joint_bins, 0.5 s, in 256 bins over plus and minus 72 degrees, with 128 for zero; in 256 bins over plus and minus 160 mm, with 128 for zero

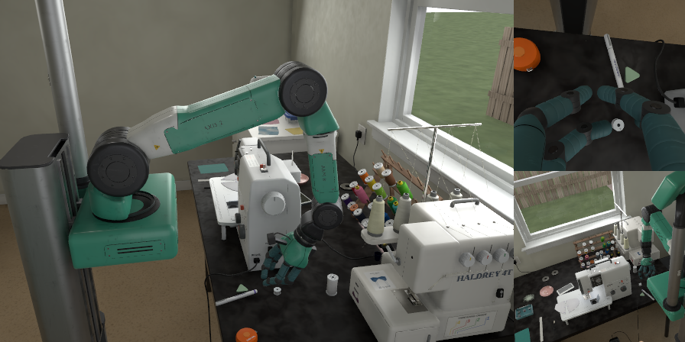R joints 0 65 107 17 39 -111, 390 47 93, -48 18 -86, -4 97 22, 5, tips 18 -15 147, 18 6 145, -18 48 147, -18 5 136. Torso joints 928. Camera 179 -853 795, 17 90 -40, 98 -19 0

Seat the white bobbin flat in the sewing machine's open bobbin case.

128 134 124 130 128 125 10 128 128 128 128 128 128 128 128 128 128 128 128 128
